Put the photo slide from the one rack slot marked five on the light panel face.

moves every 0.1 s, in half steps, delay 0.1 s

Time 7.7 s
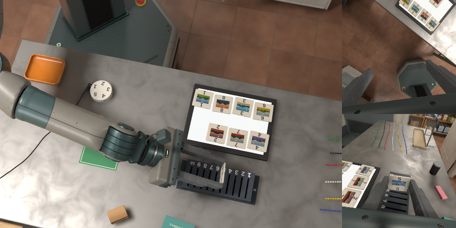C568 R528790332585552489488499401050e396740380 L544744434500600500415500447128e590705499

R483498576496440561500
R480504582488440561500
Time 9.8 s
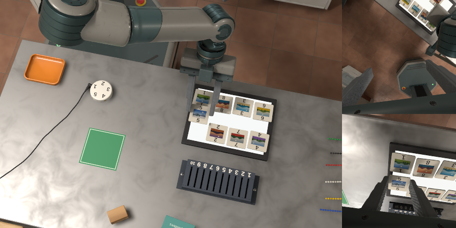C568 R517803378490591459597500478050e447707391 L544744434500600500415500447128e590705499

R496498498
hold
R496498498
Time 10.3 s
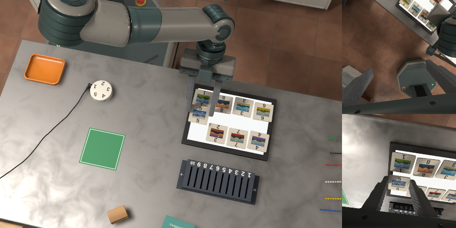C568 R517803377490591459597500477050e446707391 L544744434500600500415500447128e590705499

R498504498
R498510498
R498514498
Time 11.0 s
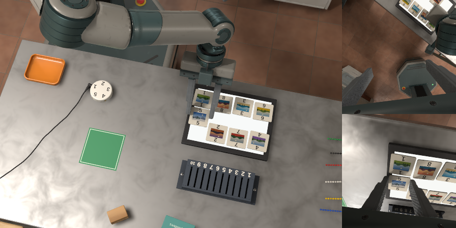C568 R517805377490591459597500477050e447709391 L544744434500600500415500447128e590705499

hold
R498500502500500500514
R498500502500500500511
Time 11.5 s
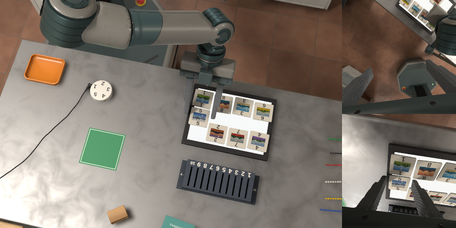C568 R517806377490591459597500477061e447709391 L544744434500600500415500447128e590705499

R496496500
R496486500
R496472500
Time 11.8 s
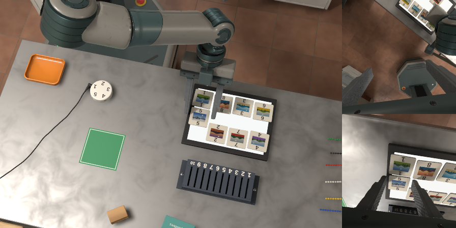C568 R517806377490591459597500477061e447709391 L544744434500600500415500447128e590705499

R498446500
R498424500500500500540
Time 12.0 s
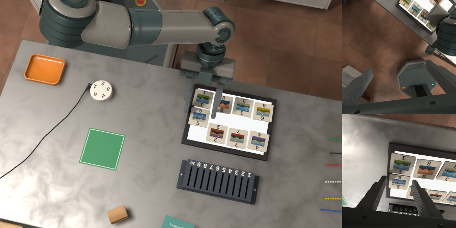C568 R517805377490591459597500477061e447708391 L544744434500600500415500447128e590705499

R498404500500500500540
R496398502500500500540
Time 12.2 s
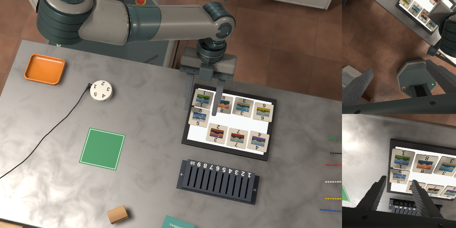C568 R517798377490591459597500478061e446704391 L544744434500600500415500447128e590705499

R496404502500500500539
R496420500
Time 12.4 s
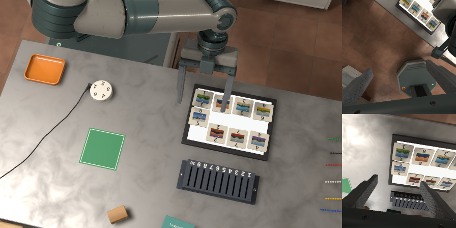C568 R517791377490591459597500478101e444698391 L544744434500600500415500447128e590705499

R498450500
hold
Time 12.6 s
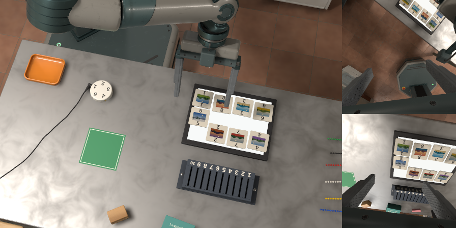C568 R517781377491591459597500478128e443694391 L544744434500600500415500447128e590705499

hold
hold
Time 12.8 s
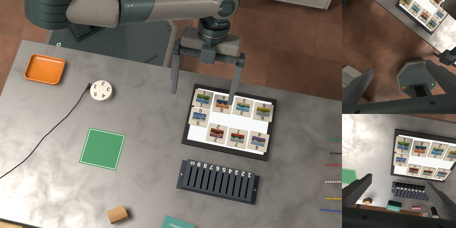C568 R517778377490591459597500478128e443692391 L544744434500600500415500447128e590705499

hold
hold
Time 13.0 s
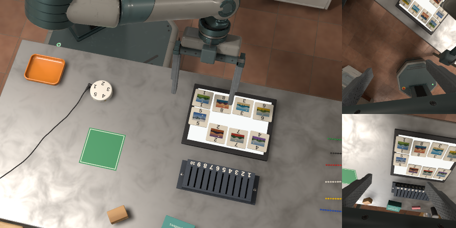C568 R517778377490591459597500478128e443692391 L544744434500600500415500447128e590705499

hold
hold
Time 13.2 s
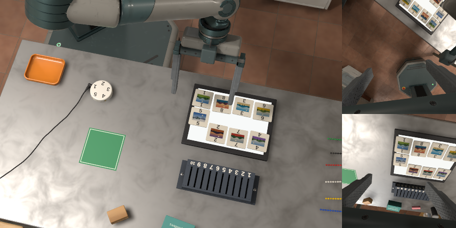C568 R517778377490591459597500478128e443692391 L544744434500600500415500447128e590705499

hold
hold
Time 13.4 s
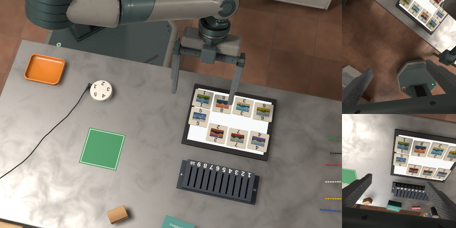C568 R517778377490591459597500478128e443692391 L544744434500600500415500447128e590705499

hold
hold
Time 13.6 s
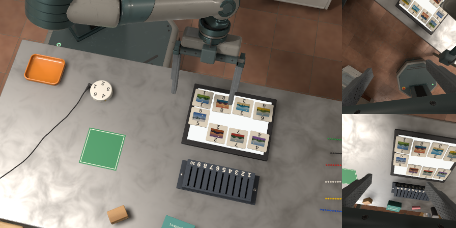C568 R517778377490591459597500478128e443692391 L544744434500600500415500447128e590705499

done
